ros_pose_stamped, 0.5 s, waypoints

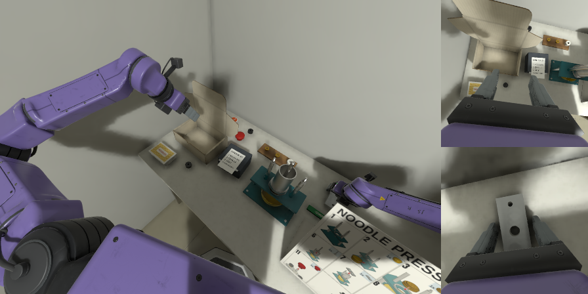R 546 -363 17, 42 -18 -89, -39 -92 0, 74. L 500 276 324, 46 -20 -87, -39 -92 0, 64. Base. Camera 121 25 693, 58 20 -79, 33 -94 0
right_pose: {position: {x: 0.5457, y: -0.3627, z: 0.0172}, orientation: {x: 0.953, y: -0.195, z: 0.229, w: 0.049}}
right_gripper: {position: 0.0739}
left_pose: {position: {x: 0.5004, y: 0.2760, z: 0.3235}, orientation: {x: 0.947, y: -0.192, z: 0.254, w: 0.053}}
left_gripper: {position: 0.0638}
base: {forward: 0.0000, left: 0.0000, turn_left: 0.000}

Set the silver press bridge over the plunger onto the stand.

right_pose: {position: {x: 0.5459, y: -0.3622, z: 0.0162}, orientation: {x: 0.953, y: -0.195, z: 0.229, w: 0.049}}
right_gripper: {position: 0.0457}
left_pose: {position: {x: 0.5004, y: 0.2760, z: 0.3235}, orientation: {x: 0.947, y: -0.192, z: 0.254, w: 0.052}}
